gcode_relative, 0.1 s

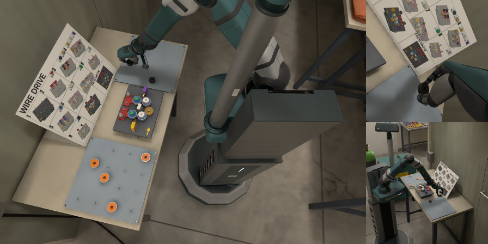R 319 525 941, 25 -3 -97, 14 99 1, 16, tips 15 25 124, 15 67 125, 7 44 63. Base. Camera -368 330 1827, 39 -5 -92, -2 -100 5

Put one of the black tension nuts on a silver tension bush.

G91 G1 X-21.4 Y-1.2 Z6.7 A0.0 B0.0 C2.0 S1.5
